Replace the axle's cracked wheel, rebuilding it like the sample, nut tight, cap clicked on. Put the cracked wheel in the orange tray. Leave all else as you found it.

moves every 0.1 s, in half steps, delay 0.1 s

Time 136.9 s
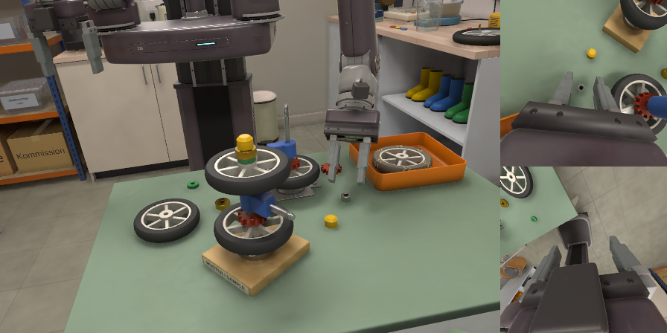C527 R406538441499600501401499512094e407427486 L534591402477577440406499534040e537479451

L498500502
hold
hold
L500510502
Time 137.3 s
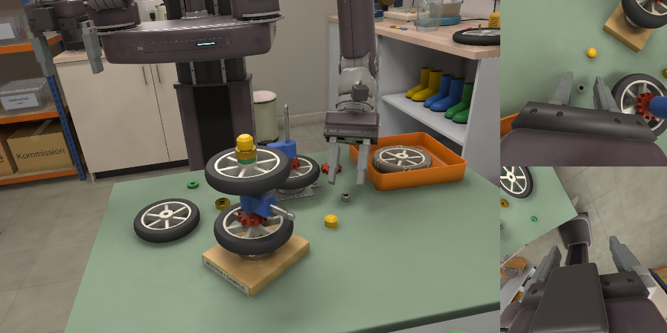C527 R406538441499600501401499512094e407427486 L533591402478577440406500535040e537479451

L499520504
L497524504
L498520502
L500514502
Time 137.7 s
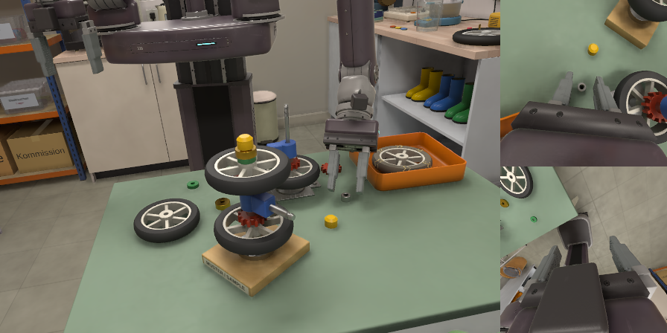C527 R406538441499600501401499512094e407427486 L533596402477577440406499535040e538484450

L500508502
hold
hold
hold
hold
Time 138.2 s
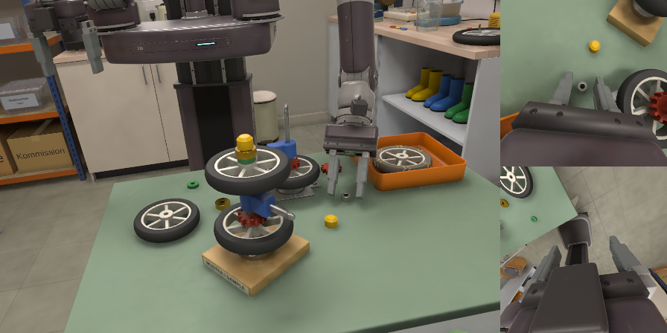C527 R406538441499600501401499512094e407427486 L533598402477577440406500535040e538485450

L500498502498500500470
hold
hold
hold
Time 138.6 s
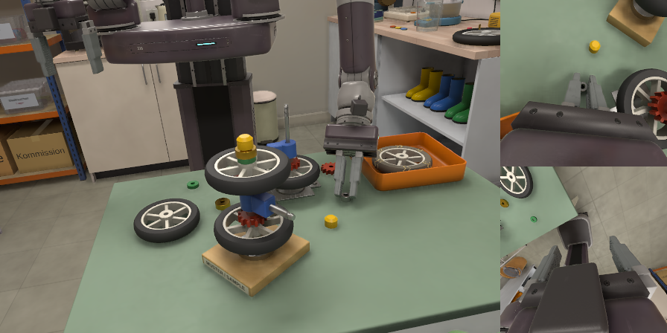C527 R406538441499600501401499512094e407427486 L534598402478576439406500535016e538486450

L498496502
L498486502500500498494
L498472502
L495442503
L493412505
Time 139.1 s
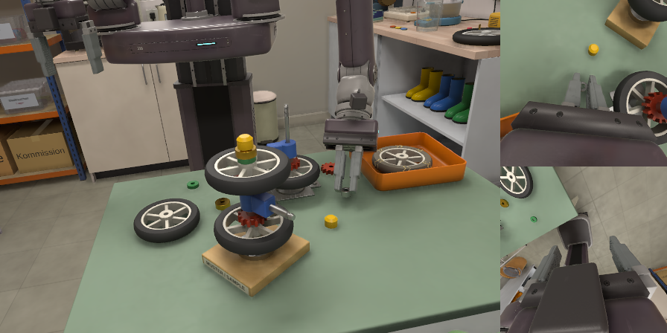C527 R406538441499600501401499512094e407427486 L533591402479576439406501534016e536479452

L484398510
L471396516
L458400522
L450406527
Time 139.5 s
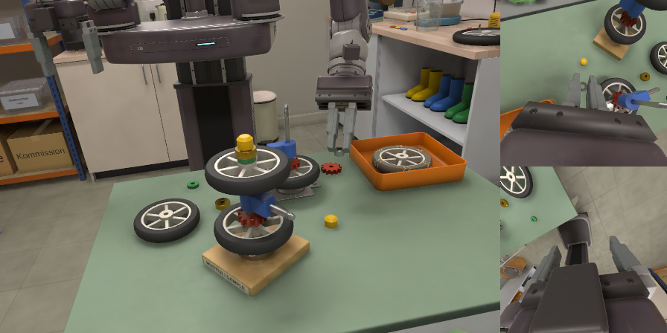C527 R406538441499600501401499512094e407427485 L528569405479577439406501534016e529459459

L440412534
Re500502500 L434420537e449426545
L434436537e451442545
L440454534e455460544
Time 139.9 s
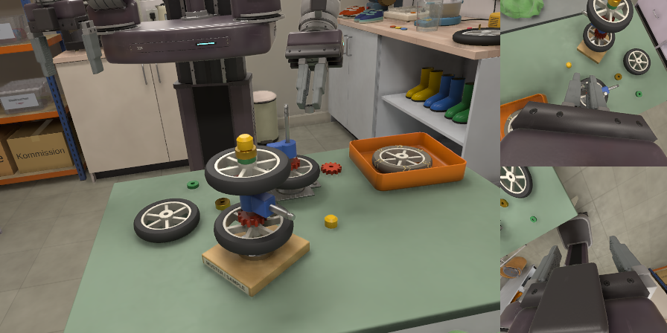C527 R406538442499600501401499512094e407427486 L515553412479577439406502534016e517443470

L456478526e472480526
L473498516e489496504
L487510508e501506490
Re500500498 L495510503500500502500e504504484
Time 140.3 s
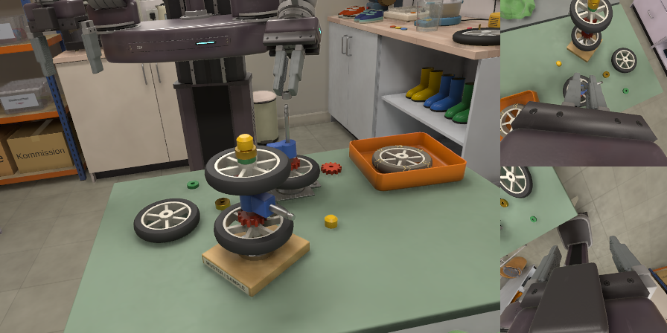C527 R406538442499600501401499512094e407427485 L509551416478576439406501535016e513441472

hold
L500500502
hold
hold
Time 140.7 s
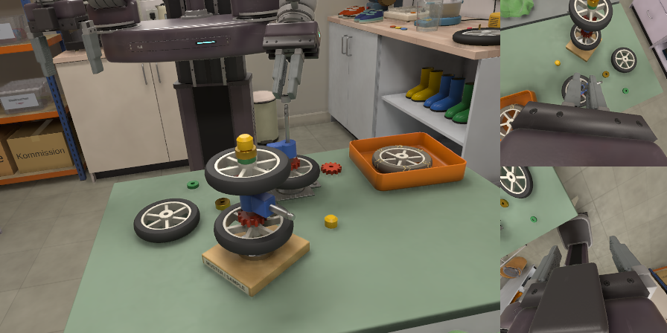C527 R406538441500600501401499512094e407427485 L509552416478576439406500534016e514441471

hold
L500500500
L500502500
L500506502
L500508502
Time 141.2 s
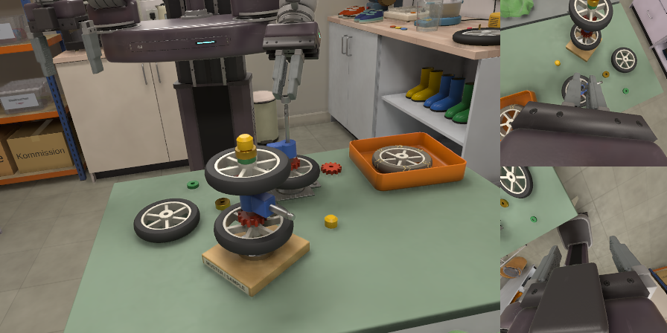C527 R406538441500600501401499512094e407427485 L509552416478576439406500534016e514442470

L500508502
L500508502
L500506502
hold
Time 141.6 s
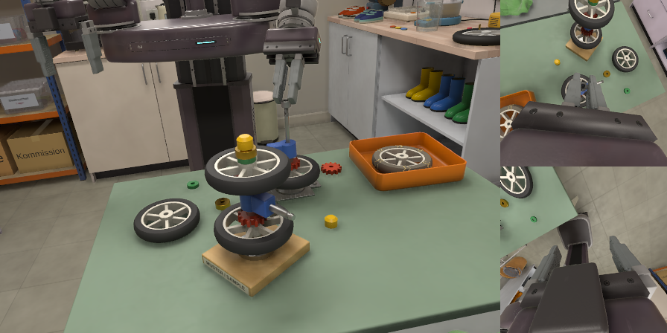C527 R406538441500600501401499512094e407427485 L509554416478576439406500534016e515444469

hold
L500518502
L500536502
L500526502
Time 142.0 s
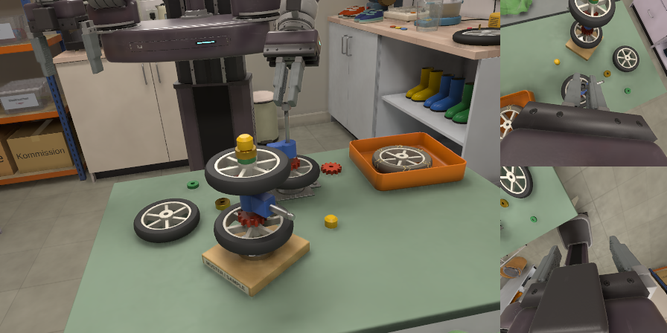C527 R406538442500600501401499512094e407427485 L509559416478576439406500535016e516447467

L500508502
hold
hold
L500518502
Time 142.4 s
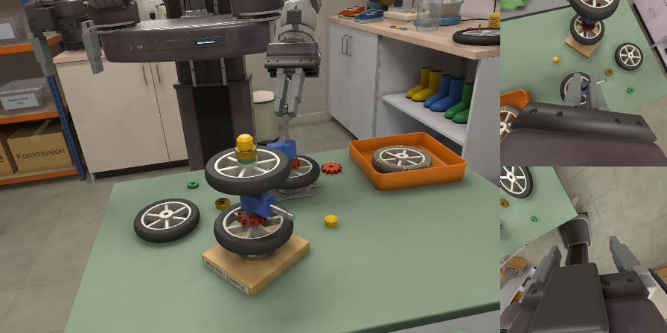C527 R406538442500600501401499512094e407427485 L509560416478576439406500534016e516448466

L500540502
L500546502
L500542502
L500530502
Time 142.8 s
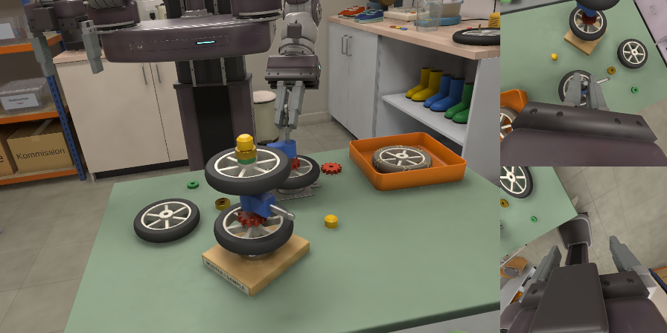C527 R406538441500600501401499512094e407427485 L509570416478576439406500535016e518457461

L500516502
L500506502
hold
hold
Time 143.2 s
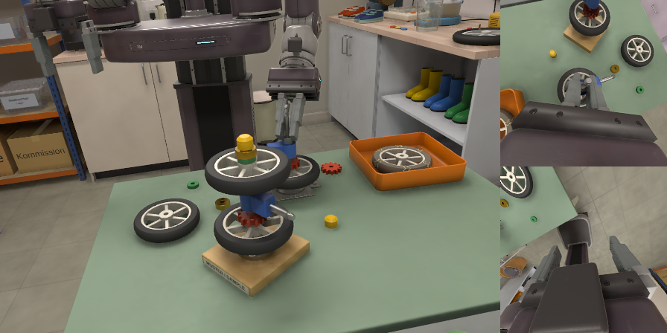C527 R406538442500600501401499512094e407427485 L509572416478576439406500534016e518459460

hold
L500500502502500500540
L500496502
L500494502
L500492502
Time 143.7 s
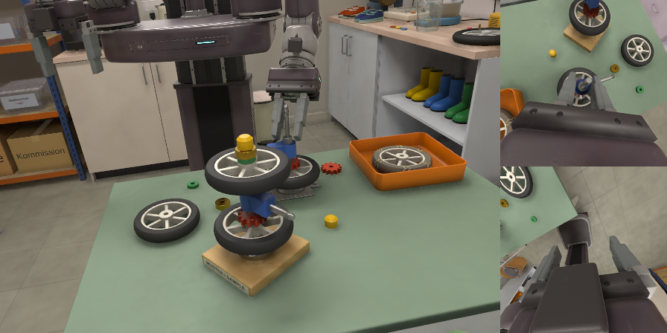C527 R406538441499600501401499512094e407427485 L509571416478576439406500534056e518458460

L499482504
L501474504500502500500
L512482512500510500500
L525496522500520500500
